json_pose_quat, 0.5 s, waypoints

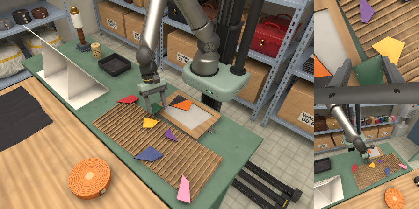R 499 80 818, 15 42 -89, 95 -33 0, 56. Base. Camera 959 546 1481, -50 -51 -70, -70 71 -2
{"arm": {"position": [0.499, 0.080, 0.818], "rotation": [0.132, -0.792, -0.565, -0.189], "gripper": 0.056}, "base": [0.000, 0.000, 0.000]}

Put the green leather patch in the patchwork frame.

{"arm": {"position": [0.435, 0.140, 0.810], "rotation": [0.163, -0.690, -0.686, -0.165], "gripper": 0.052}}
